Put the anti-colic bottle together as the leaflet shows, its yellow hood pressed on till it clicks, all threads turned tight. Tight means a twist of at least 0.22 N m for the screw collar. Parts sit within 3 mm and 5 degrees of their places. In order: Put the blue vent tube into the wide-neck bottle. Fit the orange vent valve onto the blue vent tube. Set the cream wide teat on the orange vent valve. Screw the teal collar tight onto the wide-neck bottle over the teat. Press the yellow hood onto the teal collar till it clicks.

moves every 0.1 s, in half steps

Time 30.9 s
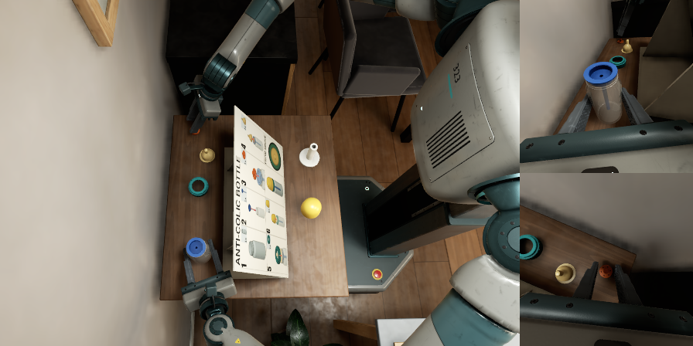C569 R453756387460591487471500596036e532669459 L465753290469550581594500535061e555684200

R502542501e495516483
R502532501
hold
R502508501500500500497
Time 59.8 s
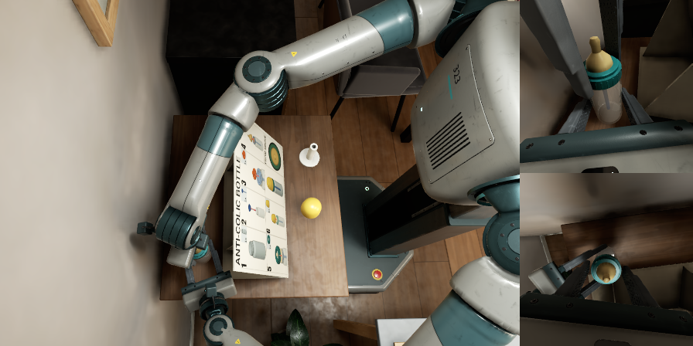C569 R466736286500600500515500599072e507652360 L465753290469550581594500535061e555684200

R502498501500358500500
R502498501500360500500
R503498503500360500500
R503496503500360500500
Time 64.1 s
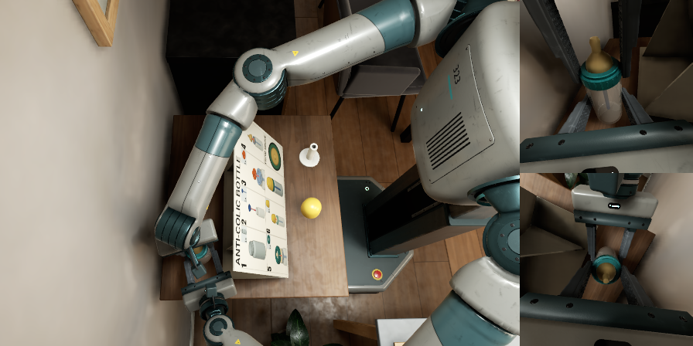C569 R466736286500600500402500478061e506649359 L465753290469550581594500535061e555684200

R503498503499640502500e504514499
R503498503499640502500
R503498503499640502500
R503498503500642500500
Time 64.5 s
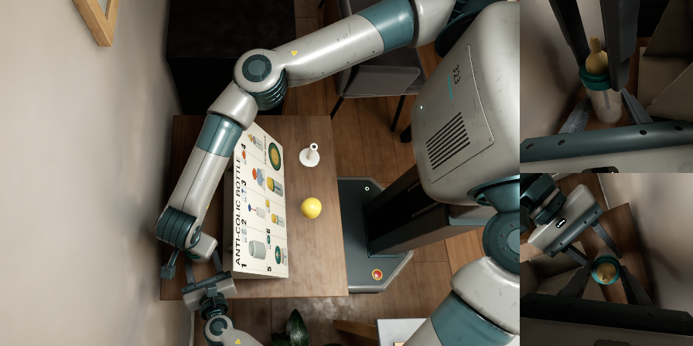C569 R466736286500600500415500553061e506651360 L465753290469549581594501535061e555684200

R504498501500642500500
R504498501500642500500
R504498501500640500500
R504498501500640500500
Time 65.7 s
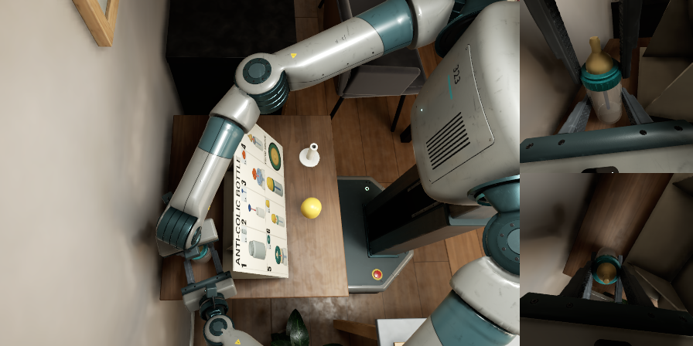C569 R466737286499600500597501525061e507654360 L465753290469549581594500535061e555685200

R503498503500554500511
hold
hold
hold
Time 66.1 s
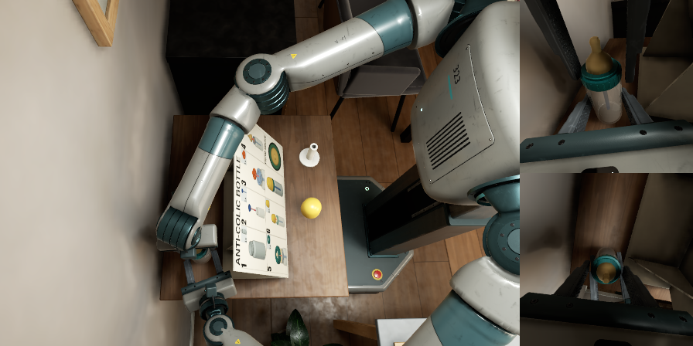C569 R466737286499600501600501510072e507654360 L465753290469550581594500535061e555684200

R504498501498494499500
R504498501500458500500
R501498503500414500500
R501498503500380500500
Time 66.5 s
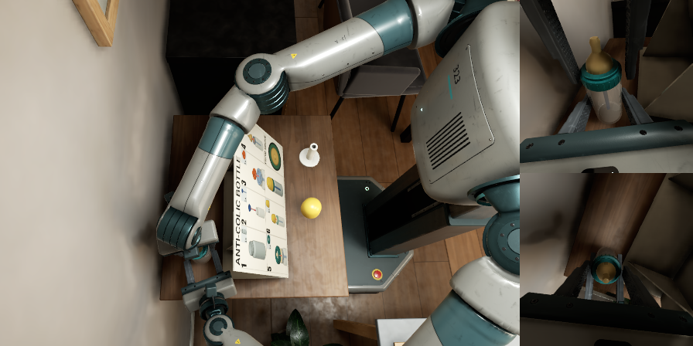C569 R466737286499600500594500535072e507654360 L465753290469550581594500535061e555684200

R501496503500364500500
R503496503500360500500
R501496503500360500500
R503498503500360500500
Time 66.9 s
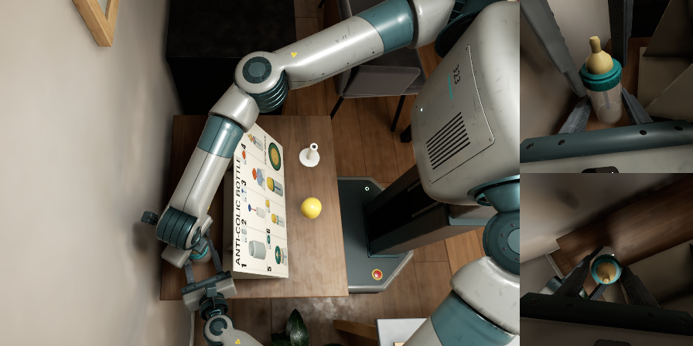C569 R466737286500600500543500590072e507653360 L465753290469550581594500535061e555684200

R502498501500360500500
R503498503500358500500
R501498503500358500500
R503498503500358500500
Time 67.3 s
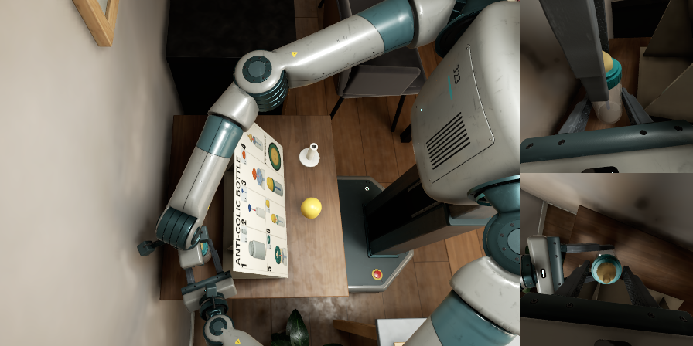C569 R466737286500600500466500594072e507651360 L465753290469550581594500535061e555684200

R503498503500360500500
R503498503500360500500
R501498503500360500500
R502496501500360500500
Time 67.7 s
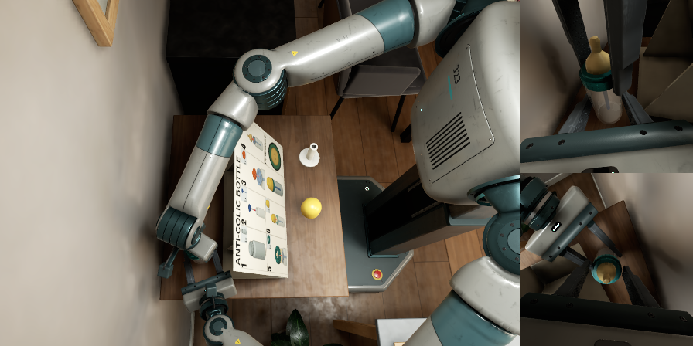C569 R466737286500600500410500543072e506650360 L465753290469550581594500535061e555684200

R502496501500358500500
R504496501500358500500
R503498503500358500500
R503498503500360500500
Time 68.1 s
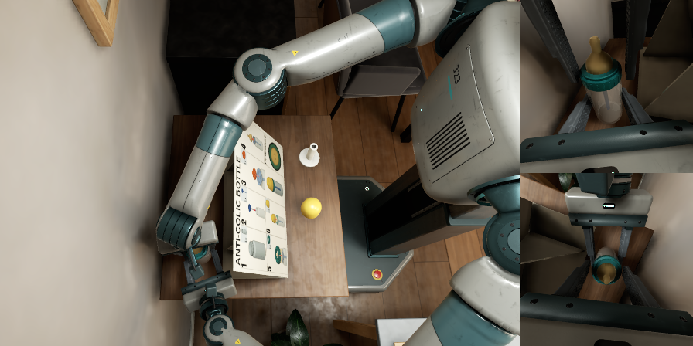C569 R466737286500600500406500467072e506649360 L465753290469550581594500535061e555684200

R501498503500360500500
R501498503500360500500
R503498503500358500500
R503498503502358501500
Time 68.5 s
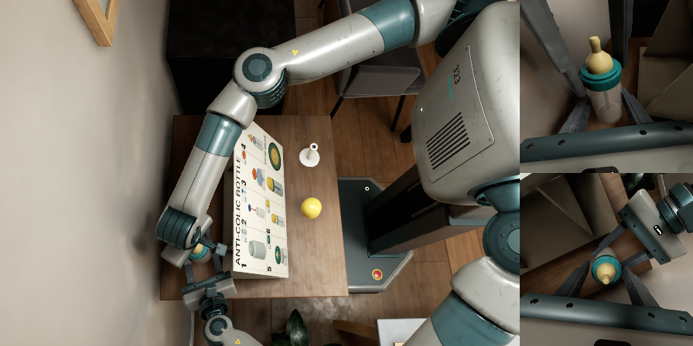C569 R466737286500600500456500410072e506649360 L465753290469550581594500535061e555684200

R503498503502358501500
R502498501502360501500
R501498503500360500500
R501496503500360500500
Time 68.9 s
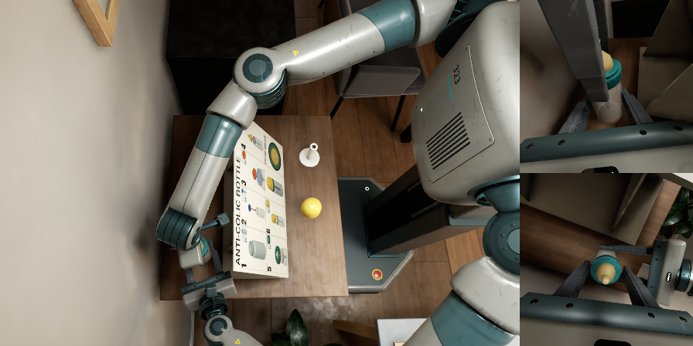C569 R466737286500600500533500405072e506648359 L465753290469550581594500535061e555684200

R501496503500366500500
R503496503500402500500
R504498501
hold
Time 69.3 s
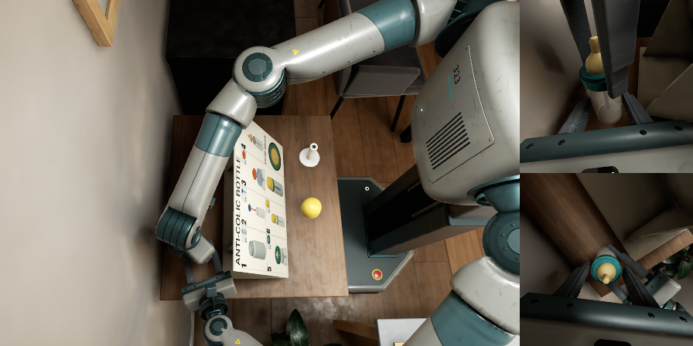C569 R466737286500600500575500434072e506648359 L465753290469550581594500535061e555684200

R503498503500494500484
hold
hold
hold
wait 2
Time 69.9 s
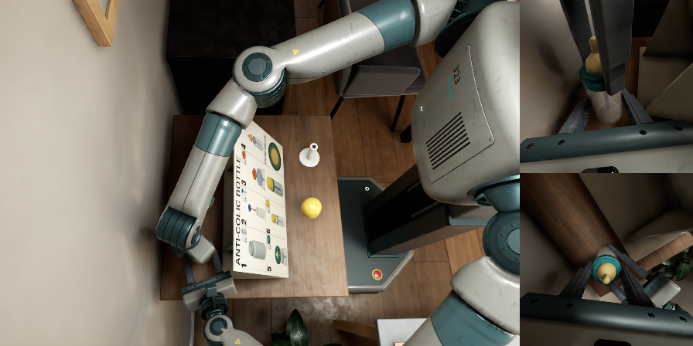C569 R466737286500600500576500435061e506648359 L465753290469550581594500535061e555684200

R504498501500542500500
R504498501500582500500
R504498501500616500500
R503498503500628500500
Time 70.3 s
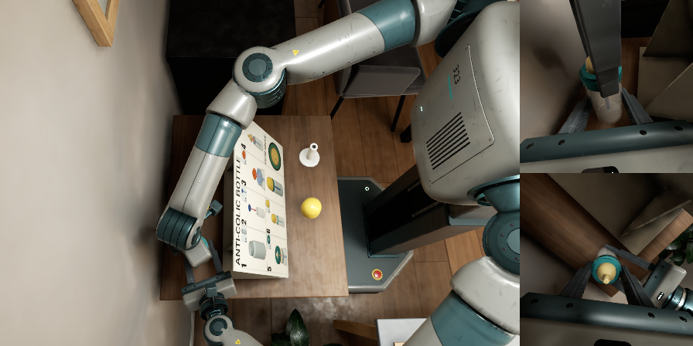C569 R466737286499600500550501414061e506648359 L465753290469550581594500535061e555684200

R501498503498632499500
R501498503498632499500
R503498503498632499500
R503498503500632500500
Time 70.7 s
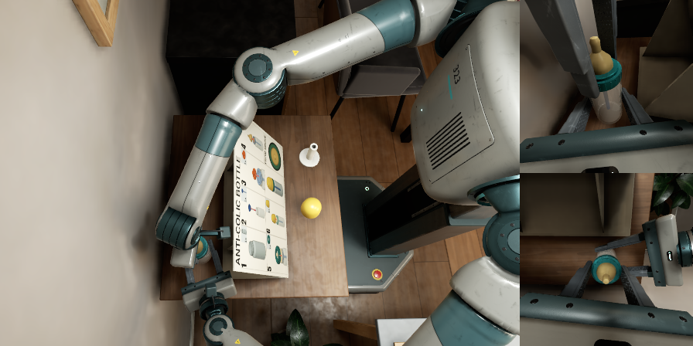C569 R466737286500600500480500402061e506648359 L465753290469550581594500535061e555684200

R504498501500634500500
R504498501500634500500
R503498503500634500500
R503498503500632500500
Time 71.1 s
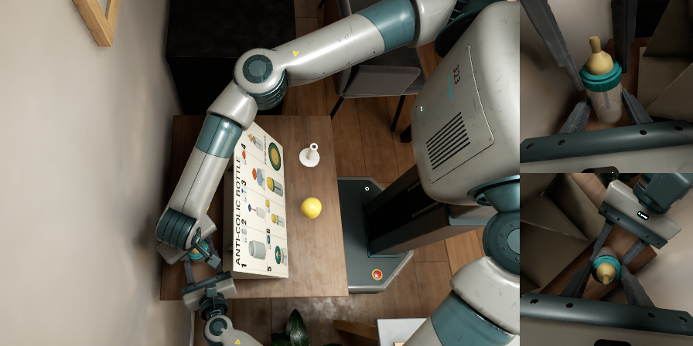C569 R466737286500600501419500441061e506649359 L465753290469550581594500535061e555684200

R503498503497632501500
R503498503497626501500e503514497
R503498503500592500500
R503498503500552500500
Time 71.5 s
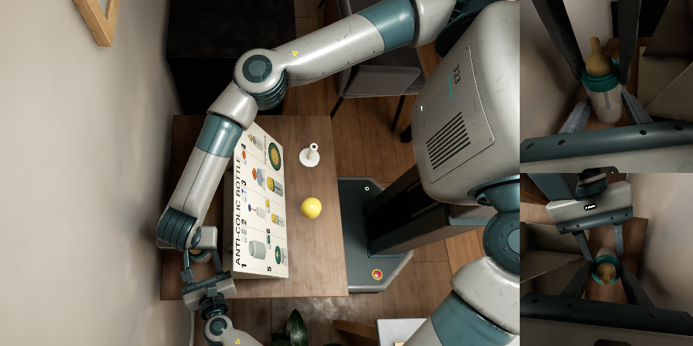C569 R466737286500600500400500505061e507650360 L465753290470550581594500535061e555684200

R501498503500522500500
hold
hold
hold
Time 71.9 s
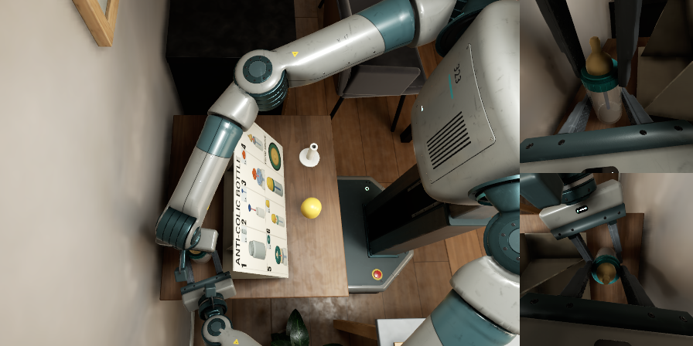C569 R466737286500600500401500513061e507650359 L465753290471550582594500533061e554684201

R502498501500504500525
hold
hold
hold
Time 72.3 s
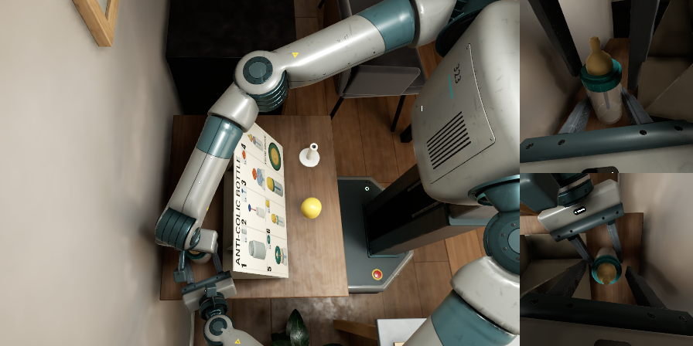C569 R466737286500600500401500514086e507651359 L465753290469550581594500535061e555684200

R503494503
R503476503
R503454503
R499424504497500501500
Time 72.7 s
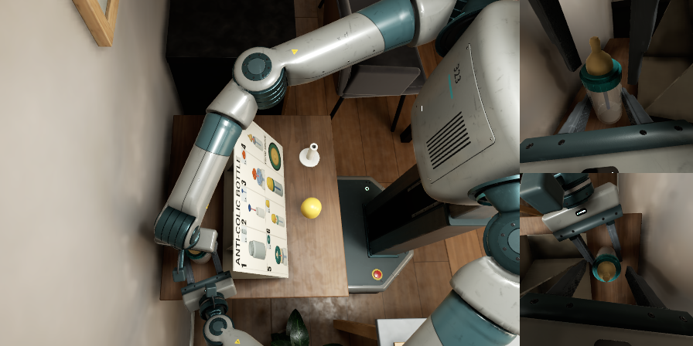C569 R466733286500600500401500515086e506649360 L465753290469550581594500535061e555684200

R496402505
R492380506493500502500
R491366507491500501500
R499358515491500501500
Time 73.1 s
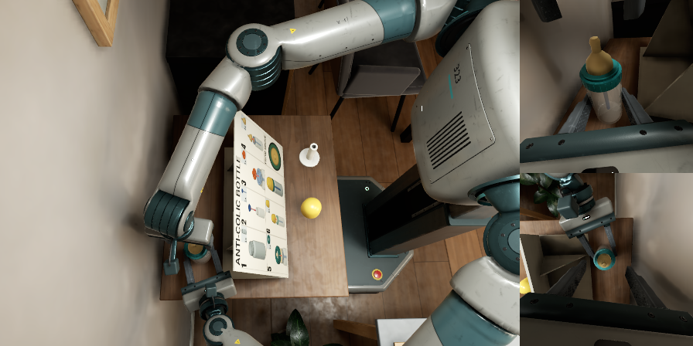C569 R465715287499600497401499515086e503639365 L465753290469550581594500535061e555684200

R512358521491500501500
R536366532491500501500
R558378541489500500500
R583400553490500499500
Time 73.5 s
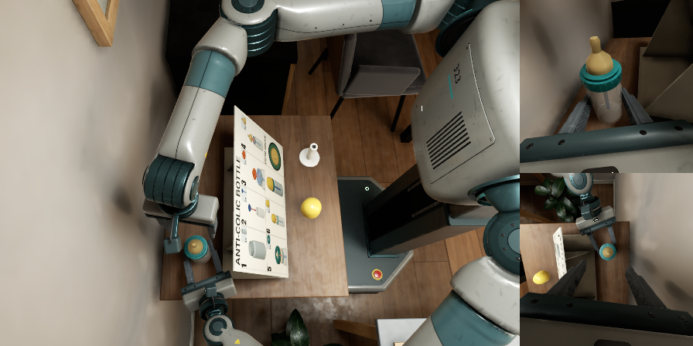C569 R470694291497600491401499515086e500627376 L465753290469550581594500535061e555684200

R602422559490500499500
R616450562490500499500
R626474563490500499500
R631498563490500499500
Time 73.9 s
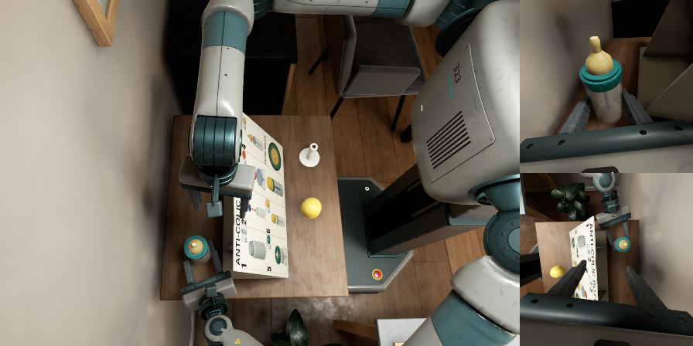C569 R488686301497599485401499515086e498623393 L465753290469550581594500535061e555684200

R633518562490500499500
R631536557492500499500
R629550554492500499500
R624564550490498499500
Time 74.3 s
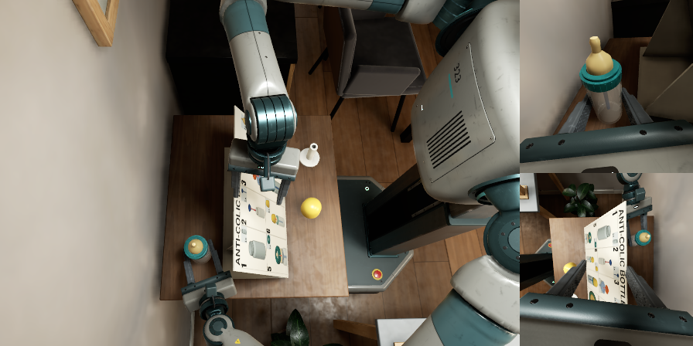C569 R508691309496598480401499515086e499627405 L465753290469550581594500535061e555684200

R619574546490498499500
R614584542490498499500
R609590540490500499500
R602598536490500499500
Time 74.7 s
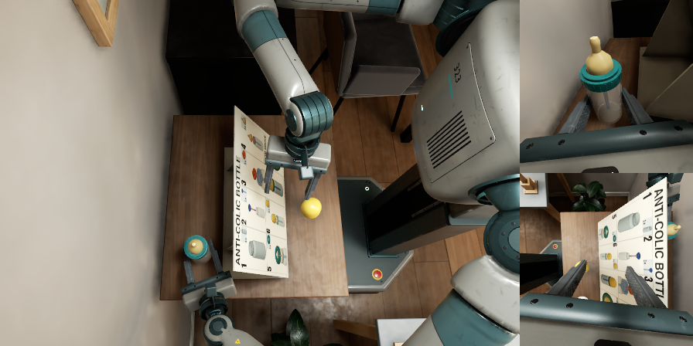C569 R525705316496597475401499515086e501638412 L465753290469550581594500535061e555684200

R595604531489500500500
R588612527489500500500e531614526
R581618524489500500500e539618527
R574622520491500501500e543618528
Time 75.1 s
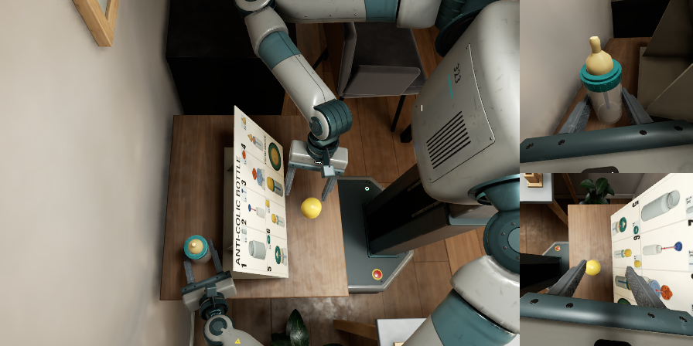C569 R539723320495595469401500515086e505656416 L465753290469550581594500535061e555684200

R566624517491500501500e553618531
R557620512491500501500e555608532
R546610508491500501500e555592532
R532584505
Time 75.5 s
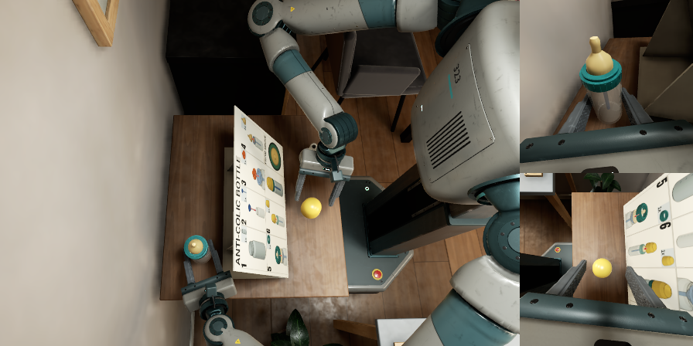C569 R548742321495593465401500515086e514674421 L465753290469550581594500535061e555684200

R522556504496500501500
R510530501
R506514502
hold
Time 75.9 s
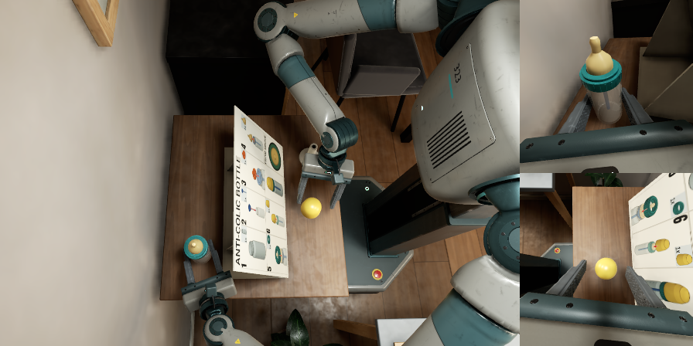C569 R549748321495593464401500515086e518680423 L465753290469550581594500535061e555684200

hold
hold
R499512502
R499528502
R497546501
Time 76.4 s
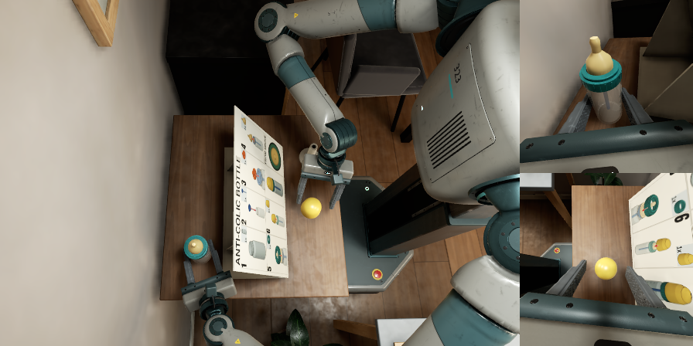C569 R549749322495593464401500515086e518681423 L465753290469550581594500535061e555684200

R499556502498500499495
R499558502e518522509
R501556503499500502496
R502544501499500502500
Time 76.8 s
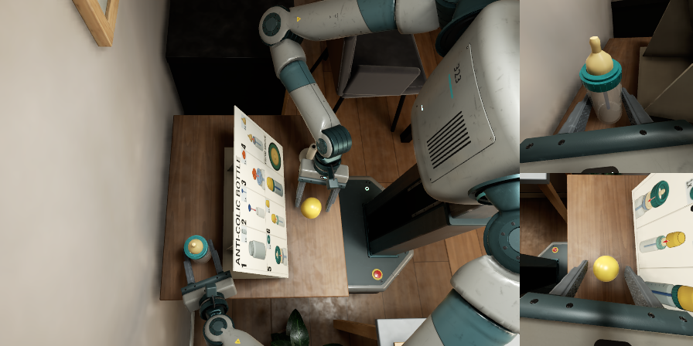C569 R549759322495593463401500515080e521685424 L465753290469550581594500535061e555684200

R502530501
R502518501
hold
hold
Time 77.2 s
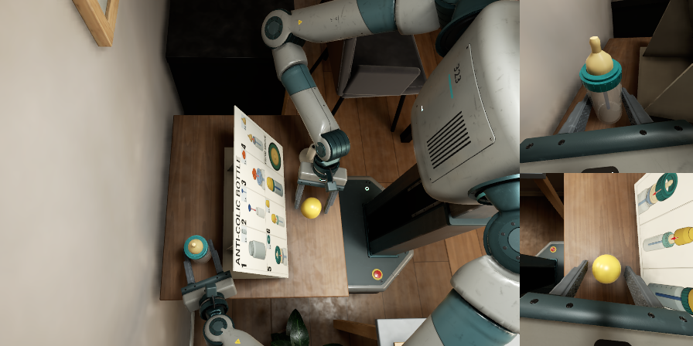C569 R549763321494593463401500515080e523687424 L465753290469550581594500535061e555684200

hold
R501498503500500500472
hold
hold
